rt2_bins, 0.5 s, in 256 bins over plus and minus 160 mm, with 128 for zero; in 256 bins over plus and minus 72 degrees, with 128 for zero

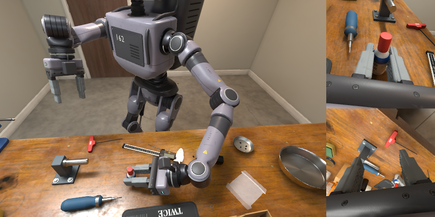R 501 121 189, 27 22 -94, -96 2 -28, 64. L 513 410 34, 55 -79 -26, -82 -57 0, 26. Camera 625 624 497, -59 -48 -65, -64 77 2

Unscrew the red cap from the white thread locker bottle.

0 128 128 128 128 128 128 81 128 125 142 129 127 128 254
